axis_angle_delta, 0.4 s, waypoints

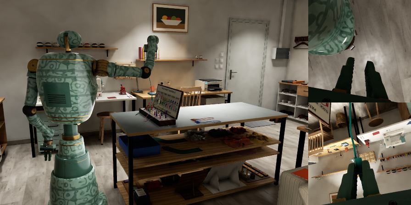R 499 -510 1393, 81 27 -53, -31 95 0, 10. L 106 260 554, -19 0 -98, -1 100 0, 20. Base. Camera -1627 -777 1404, 97 10 -20, 10 -99 1

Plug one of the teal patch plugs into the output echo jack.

right position: -0.1 -0.1 0.0; rotation: 0.74 -0.32 -0.60 0.1; gripper: 0.0
left position: 0.0 0.0 0.0; rotation: 0.72 -0.69 -0.03 0.1
base: -3.5 -4.0 4.1
